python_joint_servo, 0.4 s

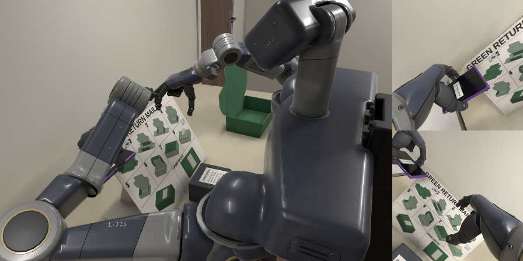R joints 73 96 -55 120 88 -75 32, 437 -199 302, 19 7 -98, 92 34 21, 81, tips 15 -1 124, 24 94 125, 6 95 125, -10 40 66, -21 39 59. L joints 28 99 -66 104 68 -101 70, 478 71 267, 0 0 -100, -100 0 0, 66, tips 15 -7 125, 23 -88 126, 6 -88 125, -10 -43 56, -22 -42 51. Torso joints 566. Base. Camera -18 540 742, 39 -76 -51, -89 -45 -2
right.servo_j([1.271, 1.677, -0.957, 2.096, 1.539, -1.303, 0.563])
right.gripper.move(0.081)
right.move_thumb(0.015, -0.001, 0.124)
right.move_index(0.024, 0.094, 0.125)
right.move_middle(0.006, 0.095, 0.125)
right.move_ring(-0.010, 0.040, 0.066)
right.move_little(-0.021, 0.039, 0.059)
left.servo_j([0.494, 1.728, -1.152, 1.818, 1.189, -1.757, 1.221])
left.gripper.move(0.066)
left.move_thumb(0.015, -0.007, 0.125)
left.move_index(0.023, -0.088, 0.126)
left.move_middle(0.006, -0.088, 0.125)
left.move_ring(-0.010, -0.043, 0.056)
left.move_little(-0.022, -0.042, 0.051)
torso.move(0.566)
base.move(0.000, 0.000, 0.000)

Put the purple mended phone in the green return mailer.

right.servo_j([1.274, 1.674, -0.956, 2.097, 1.540, -1.303, 0.561])
right.move_index(0.024, 0.095, 0.125)
right.move_ring(-0.010, 0.041, 0.067)
right.move_little(-0.021, 0.039, 0.058)
left.servo_j([0.491, 1.731, -1.152, 1.818, 1.190, -1.759, 1.222])
left.gripper.move(0.051)
left.move_thumb(0.016, -0.037, 0.121)
left.move_index(0.022, -0.073, 0.125)
left.move_middle(0.005, -0.072, 0.122)
left.move_little(-0.021, -0.041, 0.051)
base.move(-0.021, -0.083, -0.002)
